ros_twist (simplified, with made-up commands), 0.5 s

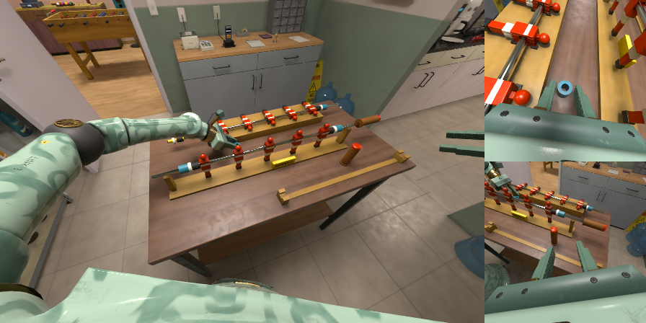R 514 -507 222, 62 60 -51, 78 -56 29, 42. L 623 98 35, 34 -67 -66, -90 -44 0, 35. Base. Head 7 50. Camera 131 9 522, 63 8 -77, 12 -99 0

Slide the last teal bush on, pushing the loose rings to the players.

right_twist: {linear: {x: 0.000, y: 0.000, z: 0.000}, angular: {x: 0.00, y: 0.00, z: 0.00}}
right_gripper: {position: 0.042}
left_twist: {linear: {x: 0.000, y: 0.001, z: -0.030}, angular: {x: 0.00, y: 0.01, z: 0.01}}
left_gripper: {position: 0.035}
cmd_vel: {linear: {x: 0.000, y: 0.000}, angular: {z: 0.000}}
head: {pan: 0.00, tilt: 0.00}
